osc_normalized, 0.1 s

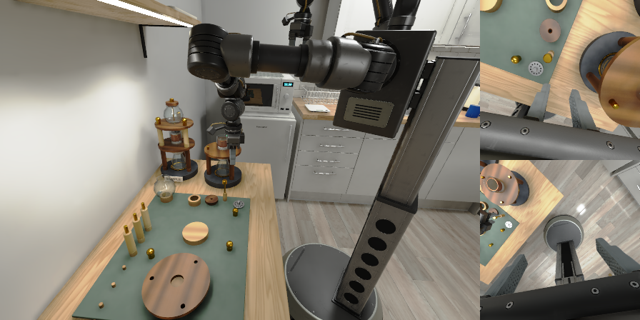R 385 -38 1327, 0 0 -100, 0 -100 0, 110. L 453 295 950, 0 0 -100, 68 -73 0, 32. Base. Camera -37 895 1361, 53 -70 -47, -79 -61 3

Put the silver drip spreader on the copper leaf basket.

[0.000, 0.000, 0.000, 0.000, 0.000, 0.000, -1.00, -0.065, 0.030, -0.120, 0.001, -0.002, -0.014, 0.41, 0.000, 0.000, 0.000]
